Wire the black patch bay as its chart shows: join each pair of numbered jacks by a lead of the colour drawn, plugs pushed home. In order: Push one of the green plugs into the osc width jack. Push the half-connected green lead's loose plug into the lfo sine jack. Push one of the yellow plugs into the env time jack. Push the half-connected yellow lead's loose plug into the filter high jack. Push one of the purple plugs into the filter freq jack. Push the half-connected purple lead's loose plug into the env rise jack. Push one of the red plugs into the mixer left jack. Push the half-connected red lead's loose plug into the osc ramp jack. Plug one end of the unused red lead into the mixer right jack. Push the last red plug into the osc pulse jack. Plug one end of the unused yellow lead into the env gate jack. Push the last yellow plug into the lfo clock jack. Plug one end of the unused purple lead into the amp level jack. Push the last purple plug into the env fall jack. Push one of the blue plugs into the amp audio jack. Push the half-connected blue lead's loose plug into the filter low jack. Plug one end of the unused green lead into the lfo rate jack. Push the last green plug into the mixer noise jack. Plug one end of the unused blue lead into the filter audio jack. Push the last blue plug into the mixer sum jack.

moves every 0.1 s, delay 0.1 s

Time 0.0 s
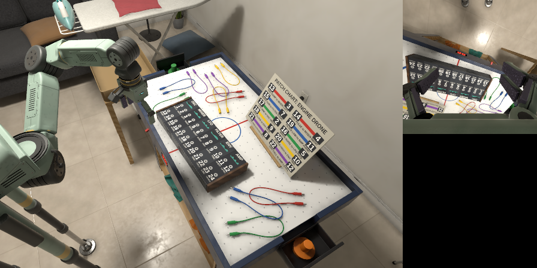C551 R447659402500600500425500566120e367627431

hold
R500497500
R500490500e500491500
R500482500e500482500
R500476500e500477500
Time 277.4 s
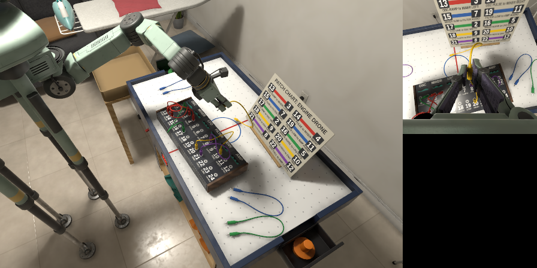C551 R521658410556581520530502405011e439620475

R500558481504499482500
R502561492504499485500
R502558498503499488500
R502549500502499491500e508522495
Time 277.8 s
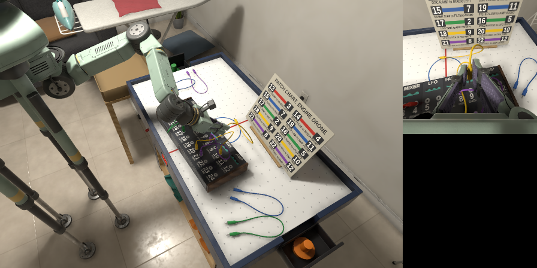C551 R521678403571566525532501405011e444628471

R502540501501500494500e505514496
R502525501e503507496
R501515501500500499500
hold
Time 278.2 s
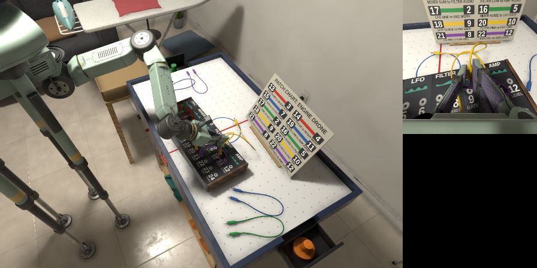C551 R522696403577558526532500405011e446635469

R500502501
hold
hold
R501503500
R499507499
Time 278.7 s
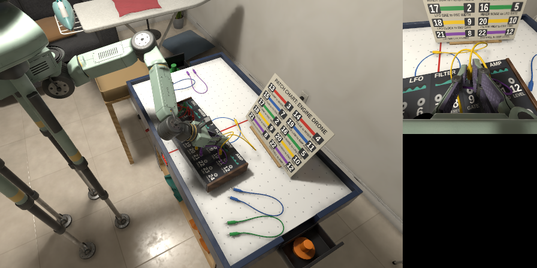C551 R522697403577558526533500405011e446635469

R488506496
R475502492
R468500489
R469500489
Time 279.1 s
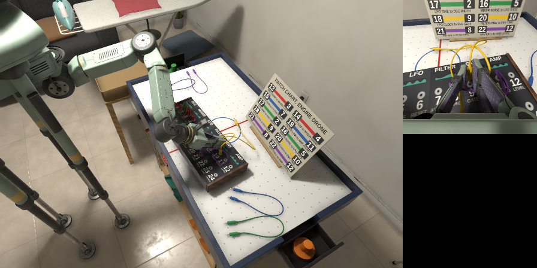C551 R517698401577558526532500405011e447636469

R480500492
R493500497
R510498502
R524497507
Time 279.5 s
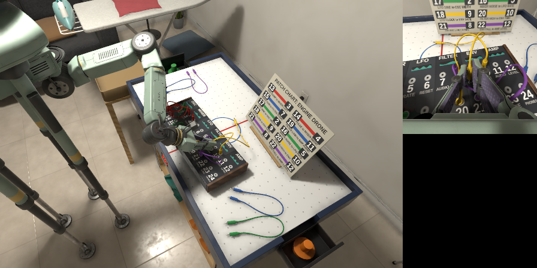C551 R509698399577558526533500405011e447636468

R532496510e499497501
R530496511500500500500
R519496507
R507498503
